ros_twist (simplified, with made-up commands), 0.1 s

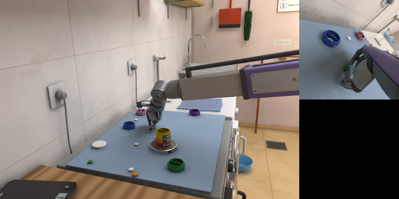R 806 0 867, 0 1 -100, 77 -64 0, 8, tips 18 28 104, 18 67 105, 6 36 87, -9 32 79, -18 32 71. Base. Camera 188 813 1307, 58 -76 -28, -80 -60 -4

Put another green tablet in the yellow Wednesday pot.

twist: {linear: {x: 0.002, y: 0.000, z: -0.032}, angular: {x: 0.00, y: 0.00, z: 0.00}}
gripper: {position: 0.008}
thumb: {thumb_x: 0.000, thumb_y: 0.000, thumb_z: 0.000}
index: {index_x: 0.000, index_y: 0.000, index_z: 0.000}
middle: {middle_x: 0.000, middle_y: 0.000, middle_z: 0.000}
ring: {ring_x: 0.000, ring_y: 0.000, ring_z: 0.000}
little: {little_x: 0.000, little_y: 0.000, little_z: 0.000}
cmd_vel: {linear: {x: 0.000, y: 0.000}, angular: {z: 0.00}}
